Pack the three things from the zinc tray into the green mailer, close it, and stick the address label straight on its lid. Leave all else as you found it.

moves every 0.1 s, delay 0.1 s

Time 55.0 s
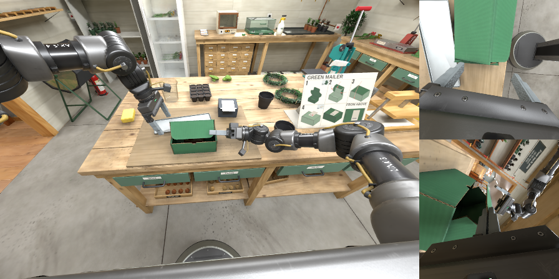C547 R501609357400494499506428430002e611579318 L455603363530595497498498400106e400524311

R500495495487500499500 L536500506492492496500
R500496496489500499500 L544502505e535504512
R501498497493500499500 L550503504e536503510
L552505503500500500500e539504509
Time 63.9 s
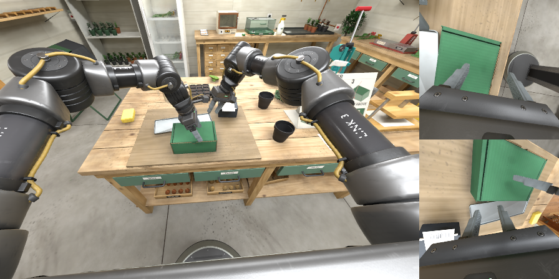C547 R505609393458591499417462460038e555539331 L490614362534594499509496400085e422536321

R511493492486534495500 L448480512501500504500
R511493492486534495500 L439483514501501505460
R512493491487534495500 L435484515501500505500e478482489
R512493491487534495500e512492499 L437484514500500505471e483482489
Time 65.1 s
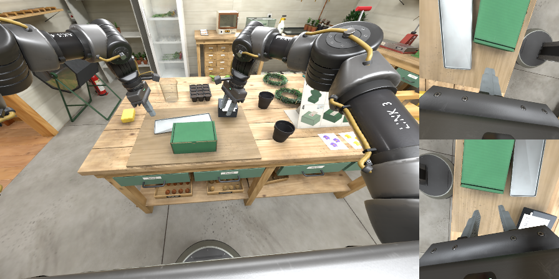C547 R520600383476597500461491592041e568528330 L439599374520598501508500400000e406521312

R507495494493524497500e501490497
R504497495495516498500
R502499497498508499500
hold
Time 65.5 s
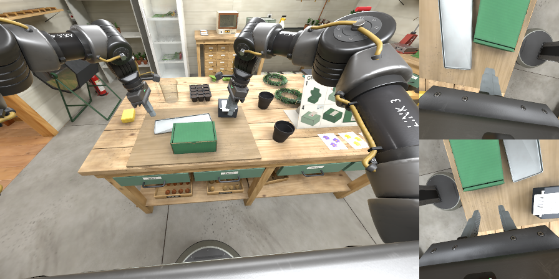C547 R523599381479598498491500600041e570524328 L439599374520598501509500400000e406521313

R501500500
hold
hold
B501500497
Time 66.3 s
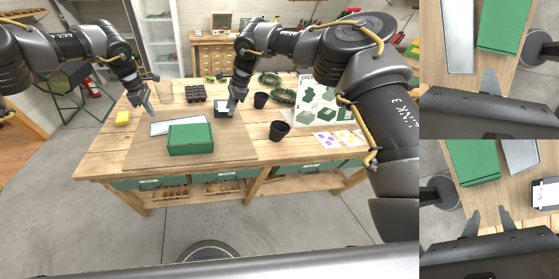C547 R523598381480598499492499600041e569525329 L439599374521598502509500400000e405521311

B525499447
R503500501 L503500501 B529498441
B532498435
B535498429
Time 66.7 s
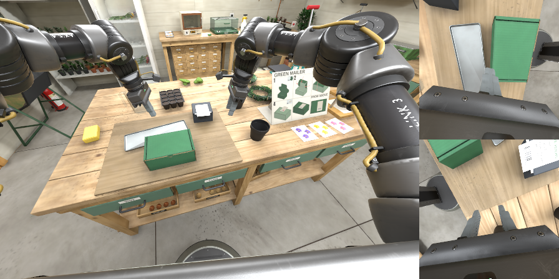C547 R524599381480598499492500600041e568524329 L439599374520598501508500400000e404521308

R501501500 L501500501 B537498425
B538497421
L502500500500501500500 B538497421
B536497426
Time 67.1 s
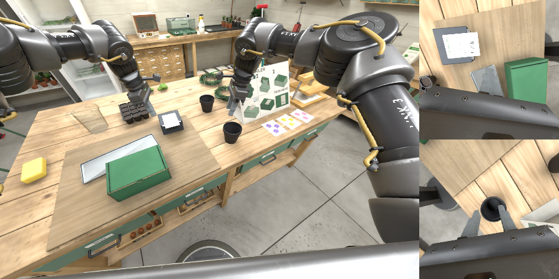C547 R524599381480598499492500600041e568524328 L440599374521598501508500400000e404521307

L501499498500500500500 B534498430
B532498434
B529498440
L499500500 B525498449
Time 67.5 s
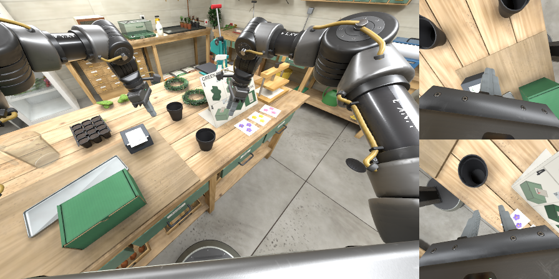C547 R524599381479598499492500600041e568524328 L440599374521598501508499400000e405521309

R500499499 B521499458
B515499470
L498498497 B510499479
R497498497 B504499490
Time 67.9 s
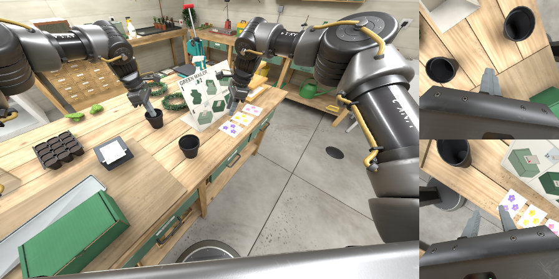C547 R524599381479598498492500600041e569524328 L439599374520598501508499400000e406521311

R497499498 L498499497
R498499499 L498499498
hold
hold
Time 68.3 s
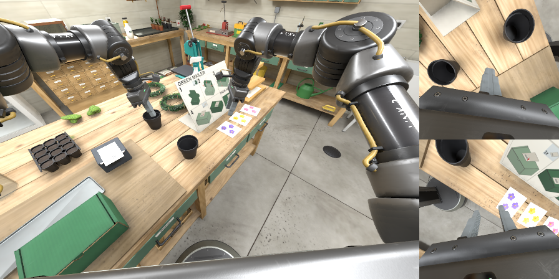C547 R523599381479598499492500600041e570525329 L439599374521598501508500400000e406521313

hold
hold
hold
hold
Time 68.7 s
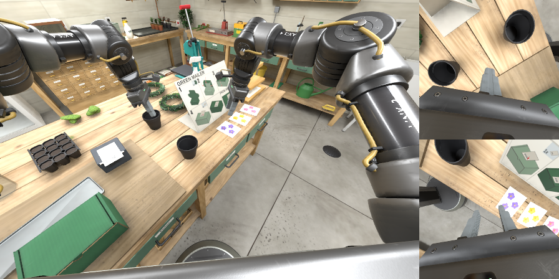C547 R523599381479598499492500600041e570525328 L439599374521598501508499400000e406521312

hold
hold
L493502497499497499510
L483505492498494497534
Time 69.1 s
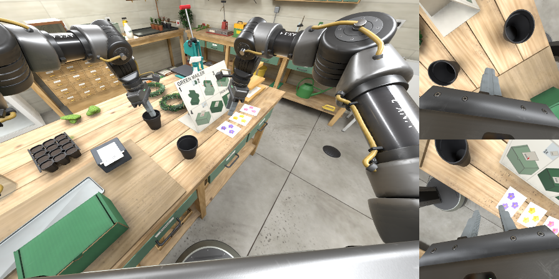C547 R523599381479598499492500600041e570525328 L439599374521598501508499400000e406521312

L467510486496489495500
L454514481495485493530
L447516478493482491500
L446517477492482491500
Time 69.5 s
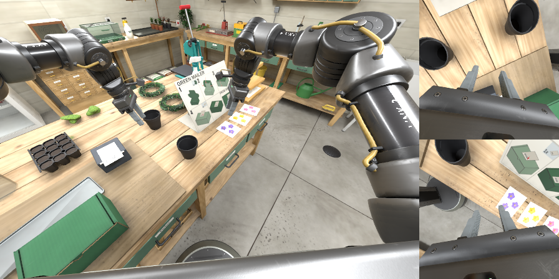C547 R523599381479598499492500600041e570525328 L424603368528596500525492403048e393525308

L447517477491482491500
L448516478491482492500
L447516477491482492500e471513479
L447516477491482492500e477512482
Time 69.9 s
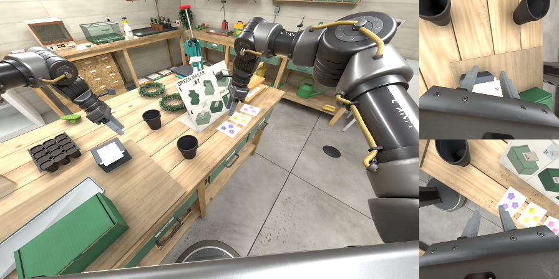C547 R523599381479598499492500600041e570525328 L402610359540591497547476415048e376533299

L449515478490483493500e484513488
L454514480491485494500
L466510486493490495500
L479506491495493497500
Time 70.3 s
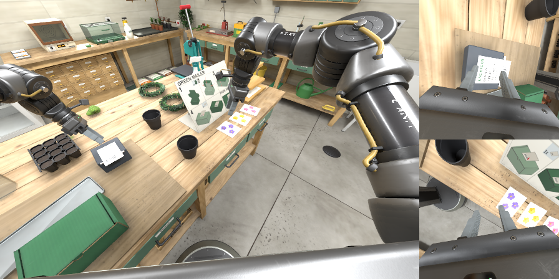C547 R523599381479598499492500600041e570524328 L382616350550586496561461431048e368538293

L491503496
hold
hold
hold
L502500499502505501500
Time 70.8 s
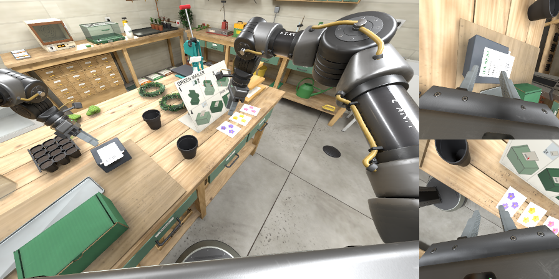C547 R523599381479598499492500600041e570524328 L378617349552585495564458435048e368540294

L504500498505512503500
L506501496509521506500
L508501495511527509500
L510500495513531510500
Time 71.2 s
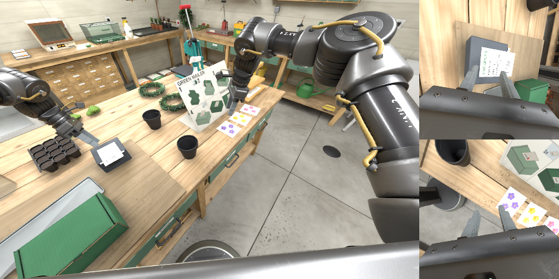C547 R523599381479598499492500600041e570524328 L380618348547588493554465423048e368538293

L510500495513533510500e497488493
L509501495513533509500e497491494
L509501495512533509500e497493494
L509501495510533510500e499494497
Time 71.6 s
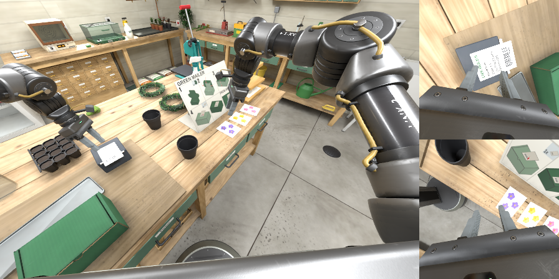C547 R523599381479598499492500600041e570524328 L384618346531595492516486402048e367533291

L510500495509534510500
L510500495507534510500
L510500495505534509500
L509500495504534510500
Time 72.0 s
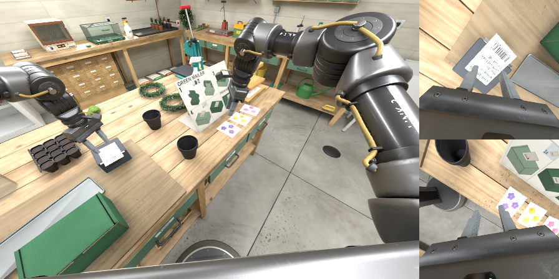C547 R523599381479598499492500600041e570525329 L388619344514599494470498405048e367530290

L509500495503535510500
L509500495501535511500
L509499495499534511500e515493511
L510499495498534511500
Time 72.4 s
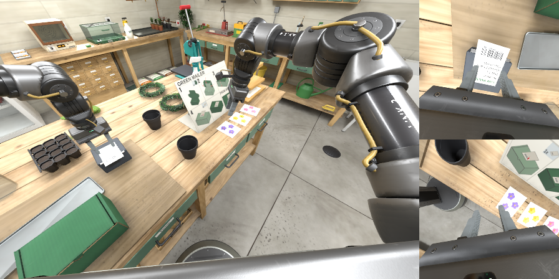C547 R523599381479598499492500600041e570525329 L391619342497600495428494431048e372525293

L510499496497534510500
L509499495495534510500
L509499495493533511500
L510499495492533511500
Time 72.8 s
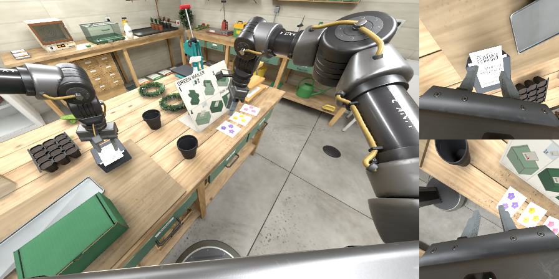C547 R523599381479598499492500600041e570524328 L395618340480598497406480473048e379522297

L510499495491533511500
L510499496490533512500e534487516
L509498496489533512500e538487516
L509498496489531512500e535490514
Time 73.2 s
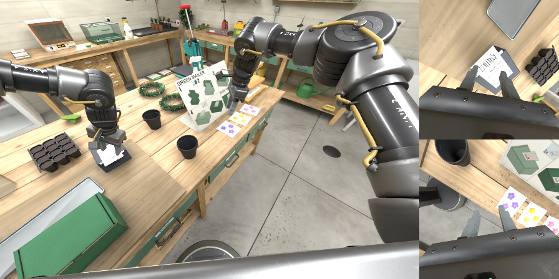C547 R523599381479598499492500600041e570524328 L399618338463593499409464522048e391518304

L509499496489528511500
L507499497492522509500
L504499498495515505500
L501499499497507502500
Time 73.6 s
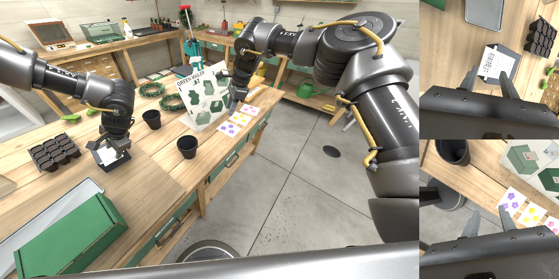C547 R523599381479598499492500600041e570524328 L402618337449586503432458560048e403515309

L500500499
hold
hold
hold
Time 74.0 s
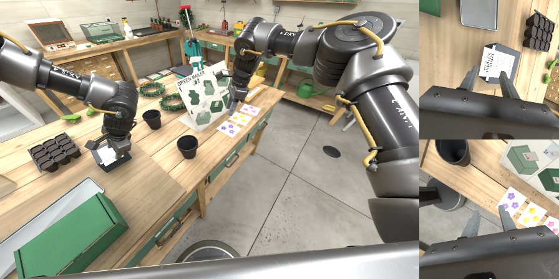C547 R523599381479598499492500600041e570524328 L403617336448585504437458565048e404515309

L498503500
L495508501
L492514501501500500500
L489517501
L489517501
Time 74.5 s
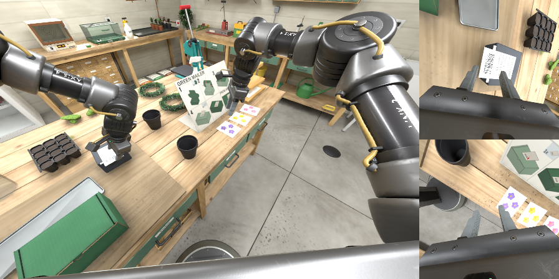C547 R523599381479598499492500600041e570524329 L401620337448585505437458565048e403518310

L492514501500501500500
L495509500
L497505500
hold
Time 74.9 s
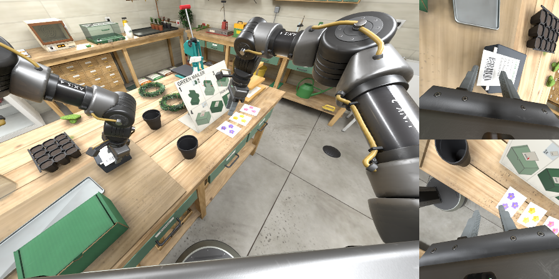C547 R523599381479598499492500600041e570524328 L398626337448585505437458566048e401522311

L499500500500500500497
L499498500
L500496500500500500494
L500493501
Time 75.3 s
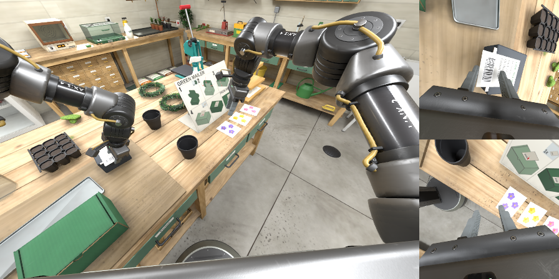C547 R523599381479598499492500600041e570524328 L397627337448585505437458566045e400523311

L498491502501500500495
L498490502
L498490501500500500500
L499492501
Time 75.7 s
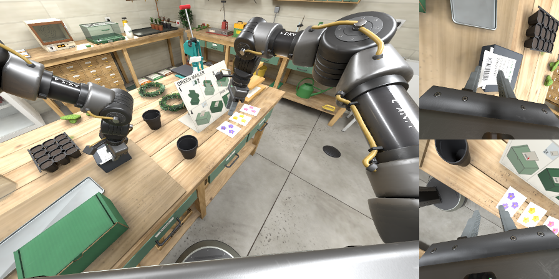C547 R523599381479598499492500600041e570524328 L397624338448585506437457565036e400520310

L500495500500500500464
hold
hold
L500500500
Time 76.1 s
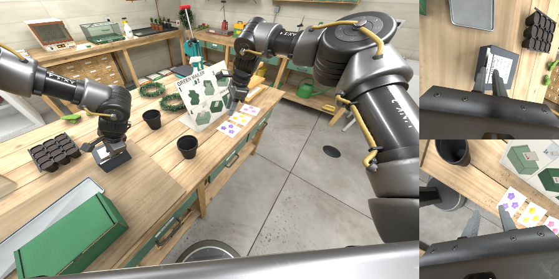C547 R523599381479598499492500600041e570525329 L396621338448585506437457565008e399519309

hold
hold
L500495500
L500490501
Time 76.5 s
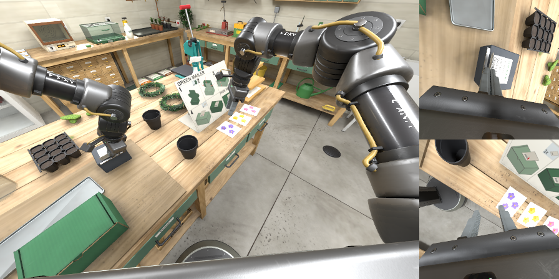C547 R523599381479598499492500600041e570524328 L396621338448585505437458565000e399519309

L499482501
L497475502e501481491
L497469502499500501500
L497466503
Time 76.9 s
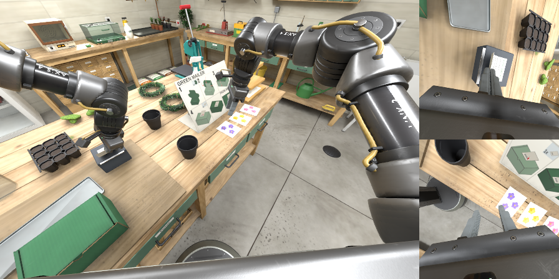C547 R523599381479598499492500600041e570524328 L396615338448585505437458565000e399514306

L497466503
L496468504
L496475503
L498484502
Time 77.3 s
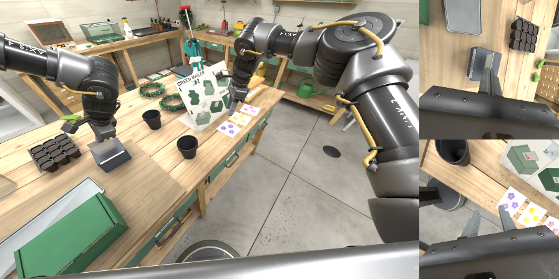C547 R523599381479598499492500600041e570525328 L394601340447585505438458566000e399505301

L499492500
hold
L500500500
hold
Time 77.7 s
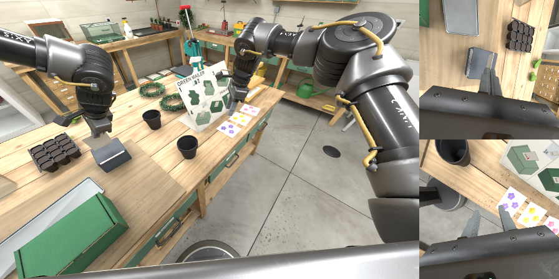C547 R523599381479598499492500600041e570525328 L394597340447585505438458566000e399503299

hold
B499500503
B495500512
B490500525
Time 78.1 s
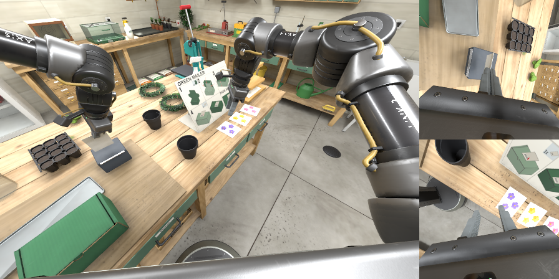C547 R523599381479598499492500600041e570525328 L394597340447585505438458566000e399503299

R497498498 L497500497 B485500536
R496497497 B481499544
L498499497 B477499552
R499499498 B475499556
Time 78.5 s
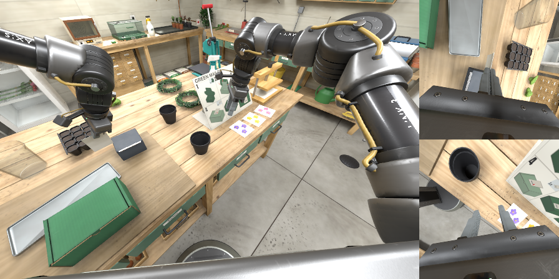C547 R523599381479598498492500600041e570525328 L394597340447585504438458566000e399503299

L501499499 B473499561
B472499565
B473499564
B474499564
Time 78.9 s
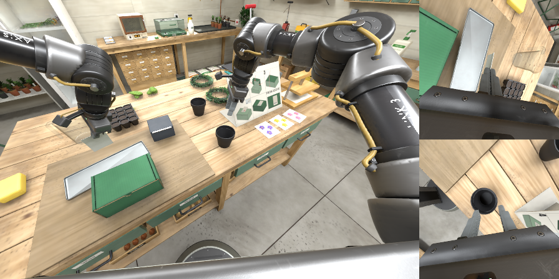C547 R523599381479598499492500600041e569525328 L393597340447585505438458566000e398503299

R500500500 B475500560
B479500551
B482500544
R503501501 B487500534
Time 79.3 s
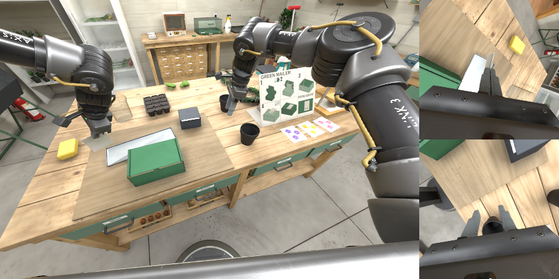C547 R523599381480598499492500600041e570525329 L394597340448585505438458566000e399503300

L502500502 B492501523
R502501502 B497501511
R503501502 L502500503
L502500502
